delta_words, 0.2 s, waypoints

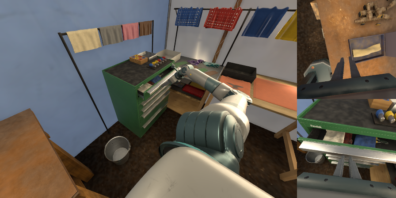R 140 528 773, -51 77 40, 62 0 79, 18. L -639 372 -255, -16 98 13, -77 -21 60, 20. Base. Head -52 42. Camera 592, 0 67 74, 100 0 0

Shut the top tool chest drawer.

R left 20 up 1 away 16 tipaway 0 close 1 L right 0 tipaway 0 B500500500 E500500
